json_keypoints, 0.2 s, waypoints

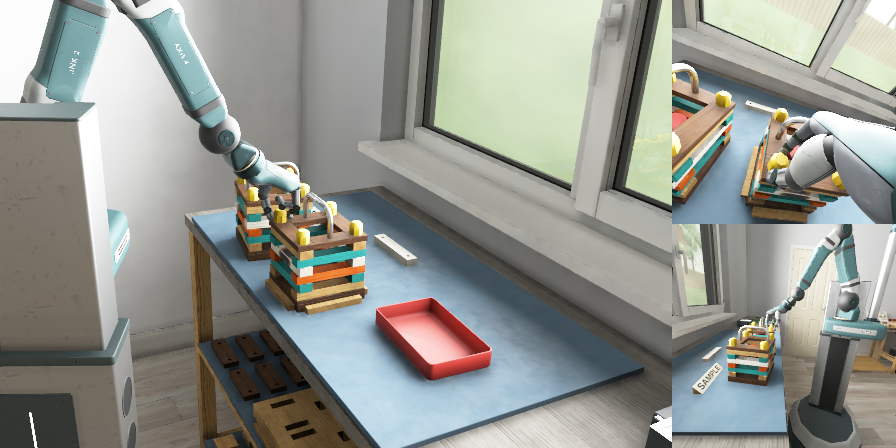R 278 -378 175, 31 1 -95, 7 -100 1, 12, tips 14 28 125, 15 66 126, 7 44 74. Base. Camera -1079 -396 714, 92 -7 -38, -6 -100 3
{"arm": {"points": [241.0, -379.3, 288.8, 277.3, -362.0, 174.6, 279.5, -393.9, 174.9], "thumb": [14.4, 28.0, 125.4], "index": [14.8, 66.2, 126.4], "middle": [6.5, 43.9, 74.3]}, "base": [0.0, 0.0, 0.000]}

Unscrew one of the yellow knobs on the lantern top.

{"arm": {"points": [263.2, -382.3, 294.0, 275.5, -368.8, 175.0, 281.4, -387.9, 175.1], "thumb": [17.4, 52.0, 116.4], "index": [18.8, 44.2, 117.4], "middle": [6.5, 43.9, 71.3]}, "base": [-0.2, 0.0, 0.000]}
